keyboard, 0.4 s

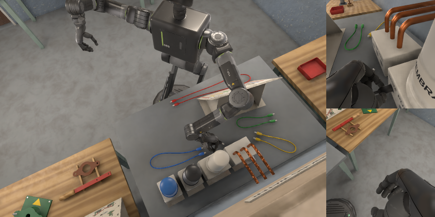R -456 886 807, 48 88 0, -73 39 -56, 28, tips 15 25 124, 21 69 125, 4 68 125, -12 69 122, -28 71 110. L 219 1204 274, 18 87 -47, -90 -6 -44, 1, tips 13 -39 122, 16 -63 126, 6 -46 63, -10 -43 56, -22 -42 51. Base. Camera 2089, -6 91 41, 100 6 0

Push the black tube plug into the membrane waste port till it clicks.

R> w1 L> thumb -7 36 21 index -7 -45 26
